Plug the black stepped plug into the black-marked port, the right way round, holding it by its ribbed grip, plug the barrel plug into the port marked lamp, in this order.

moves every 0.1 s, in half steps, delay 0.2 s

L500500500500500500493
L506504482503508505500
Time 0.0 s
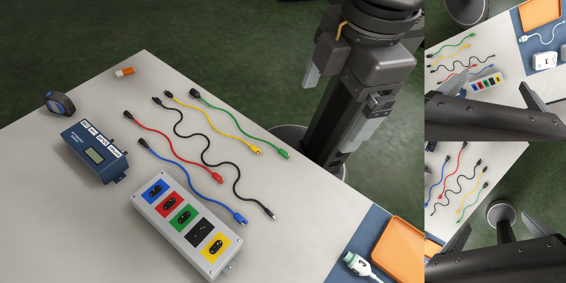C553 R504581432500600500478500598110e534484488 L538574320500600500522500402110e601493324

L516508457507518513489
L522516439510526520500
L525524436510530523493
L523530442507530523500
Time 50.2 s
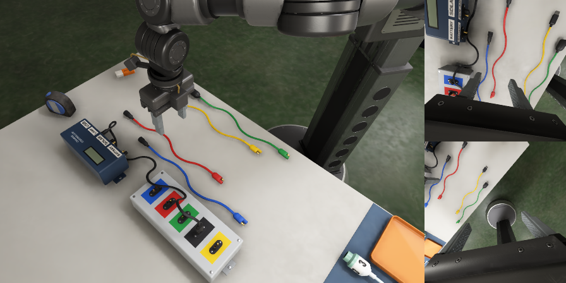C553 R503581432500600500478500598110e534484488 L476633363500600500567500574059e531544344

hold
hold
hold
hold
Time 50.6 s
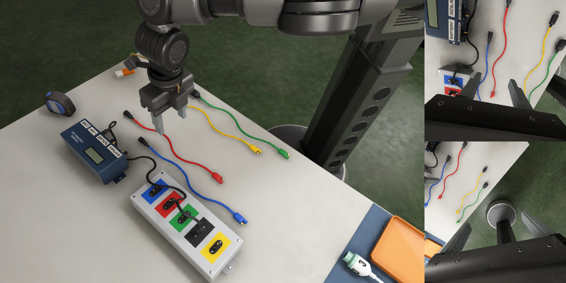C553 R504581432500600500478500598110e534484488 L476633363500600500567500574059e531544345

hold
hold
hold
hold
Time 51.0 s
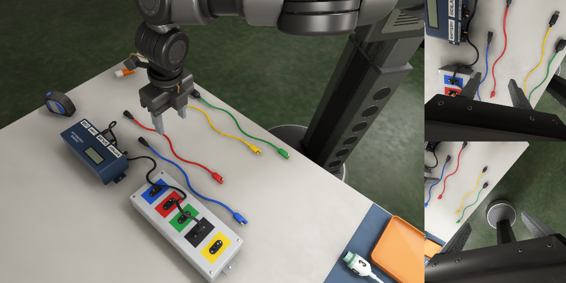C553 R504581432500600500478500598110e534484488 L476633363500600500567500574059e531544345

hold
hold
hold
hold
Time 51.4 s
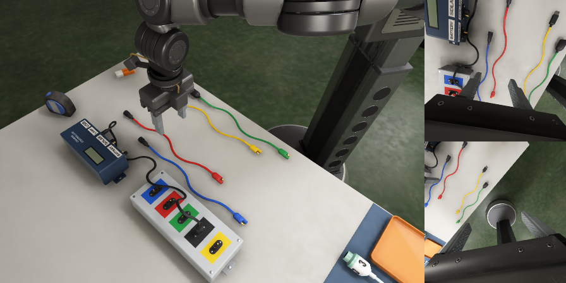C553 R504581432500600500478500598110e534484488 L476633363500600500567500574059e531544345

done
